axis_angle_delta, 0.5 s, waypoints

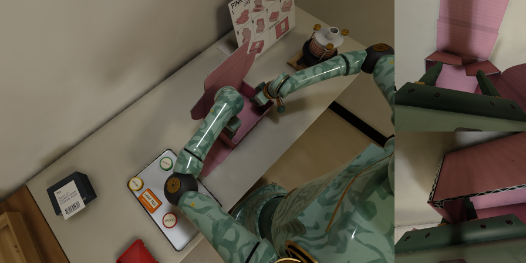R 532 -209 24, 42 1 -91, -12 99 -5, 20. L 489 27 87, 0 0 -100, 100 10 0, 81. Base. Camera 286 287 827, 32 -22 -92, -62 -79 -3

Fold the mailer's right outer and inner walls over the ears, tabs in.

right position: 0.1 0.1 -0.7; rotation: -0.45 -0.78 -0.42 1.4; gripper: 0.7
left position: -0.1 0.1 -1.2; rotation: 0.55 -0.61 0.57 0.2; gripper: 8.2
base: 0.0 0.0 0.0
